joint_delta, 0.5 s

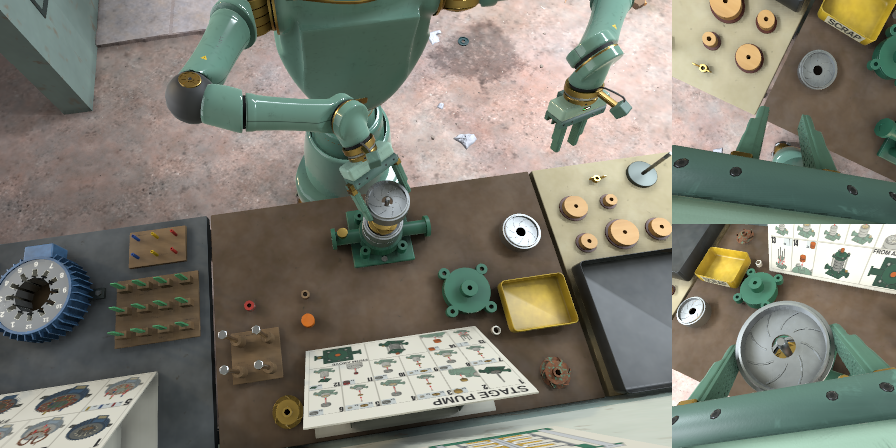R joints 115 26 -106 116 72 -68 -84, 532 2 226, 62 35 -70, 50 -87 0, 98. L joints 123 83 -101 119 117 -105 -97, 456 420 243, 33 8 -94, 25 -97 0, 34. Torso joints 288. Base. Camera 896 -145 1078, -36 3 -93, 14 99 -2

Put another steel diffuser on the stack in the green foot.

R402490466488365508544490 L500501500501500500500500 B500500500
